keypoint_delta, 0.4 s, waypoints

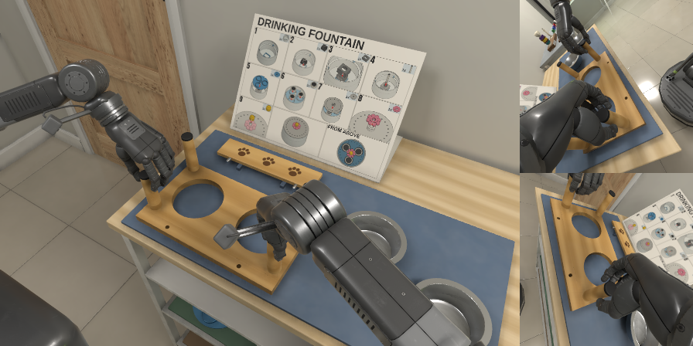R 10 574 389, 1 100 -1, -27 1 96, 30, tips 13 23 124, 21 69 125, 4 68 124, -13 67 122, -27 70 109. L -243 573 546, 0 100 -1, -86 0 51, 30, tips 15 -24 124, 21 -69 125, 4 -68 125, -12 -68 122, -28 -70 109. Base. Camera 681, -2 71 70, 100 2 0

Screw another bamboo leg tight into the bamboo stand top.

R501499501533501522465500480t502499500i500501500m500502500r500505500l500504500 L500501499490499462510499539t500502500i500499500m500497500r500496500l500497500
